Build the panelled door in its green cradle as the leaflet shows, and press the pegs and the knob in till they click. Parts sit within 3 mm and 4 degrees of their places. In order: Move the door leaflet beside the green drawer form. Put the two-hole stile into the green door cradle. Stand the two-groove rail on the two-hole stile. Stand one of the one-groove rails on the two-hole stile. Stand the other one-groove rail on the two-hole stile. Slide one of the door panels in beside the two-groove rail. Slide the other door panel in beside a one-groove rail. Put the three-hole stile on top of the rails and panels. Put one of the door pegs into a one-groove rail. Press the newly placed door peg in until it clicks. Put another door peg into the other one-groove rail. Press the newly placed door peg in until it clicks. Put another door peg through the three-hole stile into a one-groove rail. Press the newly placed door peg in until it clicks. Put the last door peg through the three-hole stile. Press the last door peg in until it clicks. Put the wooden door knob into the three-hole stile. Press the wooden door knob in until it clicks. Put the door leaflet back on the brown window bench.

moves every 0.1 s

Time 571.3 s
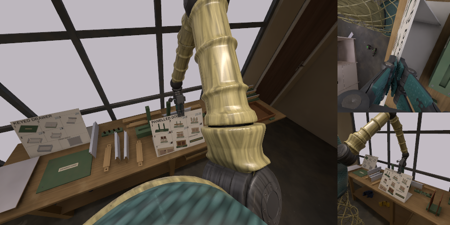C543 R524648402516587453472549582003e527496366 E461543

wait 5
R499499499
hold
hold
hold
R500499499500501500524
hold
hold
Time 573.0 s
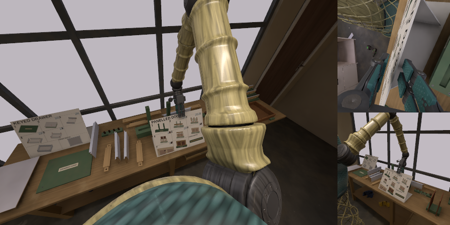C543 R524647402515587453472549582030e527495366 E461543

R494473513500496502500
R494473510498489505500
R496479505497483509500e522493496
R497488500496479511500e529496499
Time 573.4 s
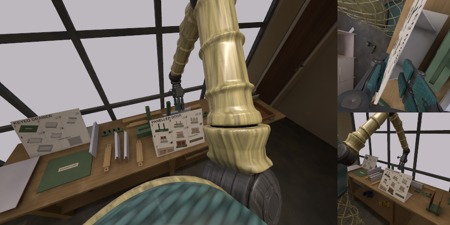C543 R522636407516587454457548576030e533491363 E461543

R498494497496477512500
R498496498496477513500
R497496498495476513500
R498496497495476513500
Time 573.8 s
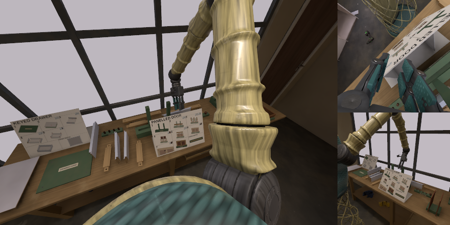C543 R521634406516587453425542552030e544491364 E461543

R498497498496477513500
R498498499496477513500e529507504
R498498499496477512500
R498497499495477512500
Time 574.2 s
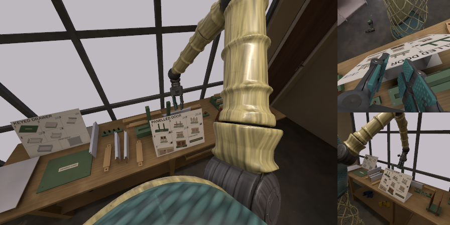C543 R520633405516587454406527519030e556494365 E461543

R497498498495477513503e527511504
R497498498496477513500
R498499499496477513500
R498499499496477513500e525514504
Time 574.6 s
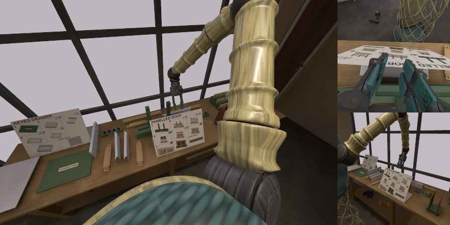C543 R519632405516587453402509483033e566499367 E461543

R498499499496477512500
R498499499496477512500
R498500499495476513500e521516505
R497501499495477513500
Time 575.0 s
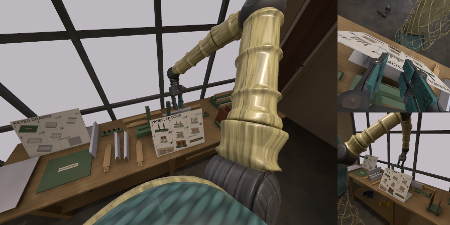C543 R519632405516587453414489450033e576505369 E461543

R498501499496477512500
R498501499496477513500e519517504
R497501499496477513500
R497501499496477513500
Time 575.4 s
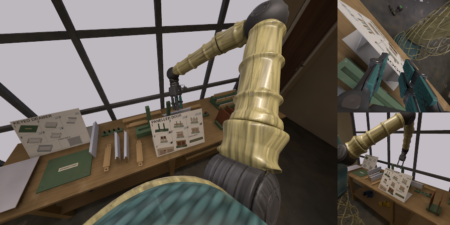C543 R518633405516587453441470425033e584512370 E461543

R498502499496477512500e515518505
R498503499495477512500
R497504499496477513503
R497504499496477513500
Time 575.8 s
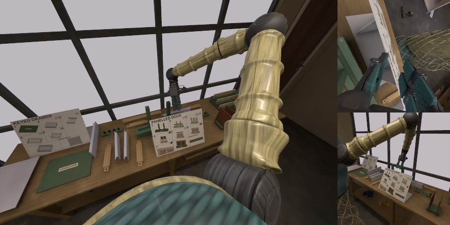C543 R517634405516587453477457413034e590519372 E461543

R497505498496477513500
R497506499496476513500e510519505
R498506498496479511500e510518504
R498507499497483509500
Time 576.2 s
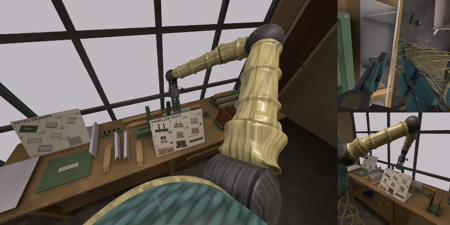C543 R516637404516587453516451414036e594527374 E461543

R498505499498489506500
R498502499499495503500
hold
R500499499
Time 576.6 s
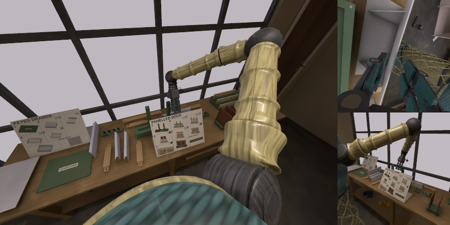C543 R516639404516587453528450418036e594529375 E461543

hold
R501504497500500500494
R501513493
R502517491
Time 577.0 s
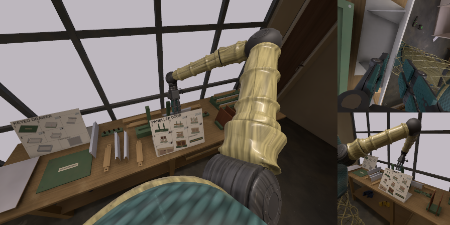C543 R516641403516587453528450418030e594530375 E461543

R502515491
R502512492
R502511493
R501508495
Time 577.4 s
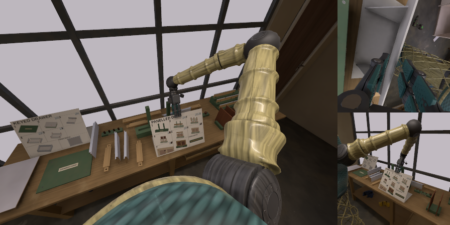C543 R517647400516587453528450418030e594531376 E461543

R500504497
hold
hold
R499499499500499500470
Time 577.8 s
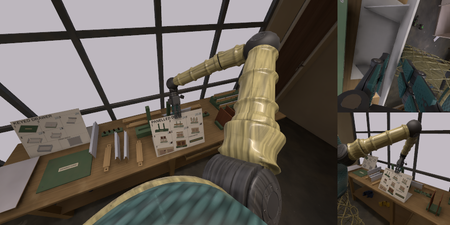C543 R517648399516587453528450418030e594532376 E461543

hold
hold
hold
hold
hold
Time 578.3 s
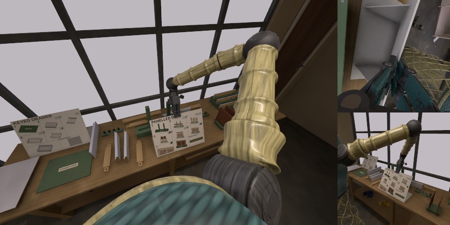C543 R517648399516587453528450418003e594532376 E461543

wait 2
R500490500e507500497
R500479500
R500470499
R499464498
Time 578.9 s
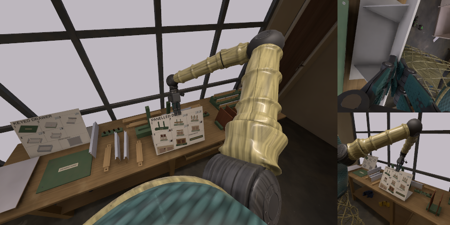C543 R517641399516587453528451418003e597530374 E461543

R495462497500501500500e508488490
R490465495500503500500e504489492
R477473489499506500500e493488498
R463483484499509500500e481486503
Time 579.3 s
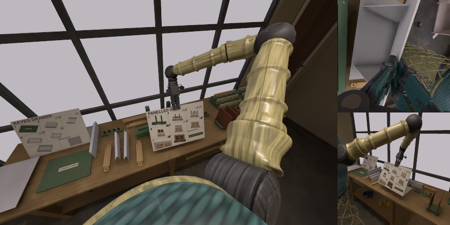C543 R512627397513587453524451416003e598524371 E461543

R454492480500511499500e474487506
R451497477500512499500
R451498476499512500500
R452499477499512500500
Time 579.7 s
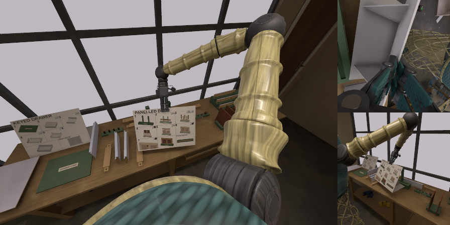C543 R493625388505587451509451413003e587518373 E461543

R452500478500512500500e469490507
R452500478500512500500e469492506
R452499478499512500500e467491505
R452499477499512500500e466491504
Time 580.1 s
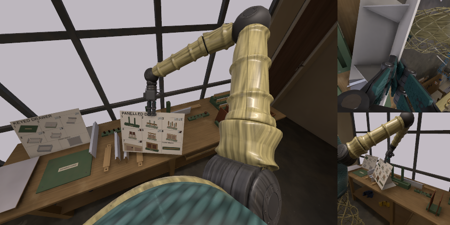C543 R472625378496587451493451413003e573514375 E461543

R451499477500512500500e465491503
R452499478500512500500
R452499478499512500500
R452500478499512500500
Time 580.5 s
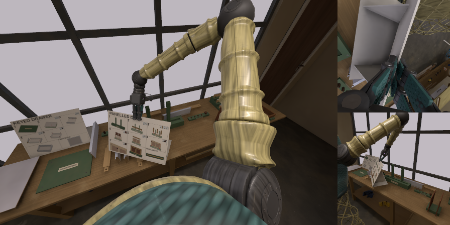C543 R451625369487587453477451416003e557509376 E461543

R452500478500512500500
R451499478500513500500
R452499477499513500500e461494497
R452499478499512500500e461495496
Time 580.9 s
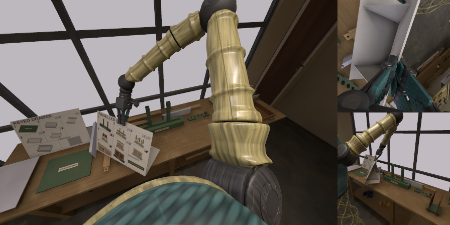C543 R430625359478587456462451422003e540505374 E461543

R452499479500512500500e459494493
R452499478500512501500e458493491
R452500478499512501500
R452499478499512500500
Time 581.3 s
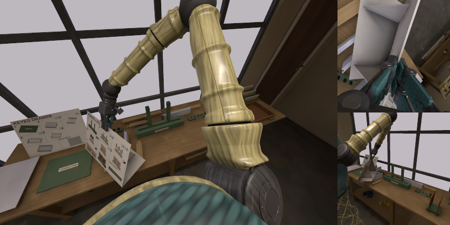C543 R410625350470587461448450430003e522502370 E461543

R452499478500512500500
R452499479500512500500
R452499478500512501500
R451499478500512501500
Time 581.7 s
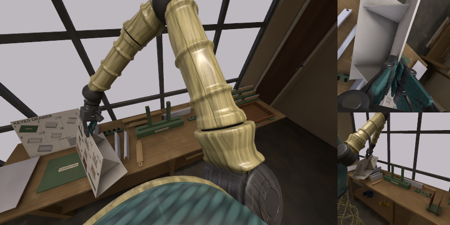C543 R389625341463587467436451441003e502497360 E461543

R452500479500512501500
R452499479500512500500
R452499478500512500500
R452499478500512501500
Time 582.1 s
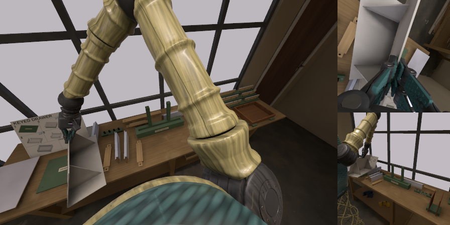C543 R368625331458587474426451454003e482495346 E461543

R453501479500512501500
R455504481500512501500
R464513485500509501500
R476522489500506501500
